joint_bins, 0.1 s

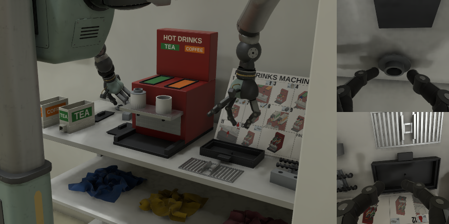R joints 98 48 -125 95 -60 5 43, 524 -319 148, -2 3 -100, -6 100 3, 25, tips 0 -22 145, 23 103 129, 0 21 146, -23 103 129. L joints 73 35 -119 49 -26 -1 30, 730 400 32, 47 3 -88, -8 100 0, 43, tips 0 31 145, 23 -100 131, 0 -30 147, -23 -100 131. Torso joints 842. Base. Camera -630 -861 576, 77 56 -30, 59 -81 2

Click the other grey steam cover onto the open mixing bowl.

128 128 128 128 128 128 128 50 128 128 128 128 128 128 128 128 128 128 128 128 127 127 128 126 128 129 128 68 128 128 128 128 128 128 128 129 128 128 128 128 128 128 128 128
